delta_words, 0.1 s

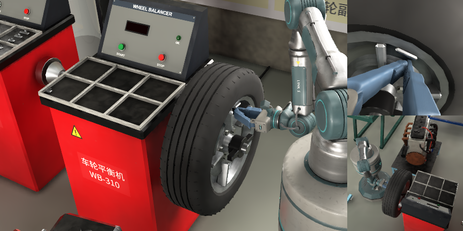R 143 1109 1459, -84 14 53, 53 -1 85, 0. Camera 1833, -4 61 79, 100 7 0

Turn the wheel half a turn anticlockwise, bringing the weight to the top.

R left 5 up 2 near 10 tipaway 0
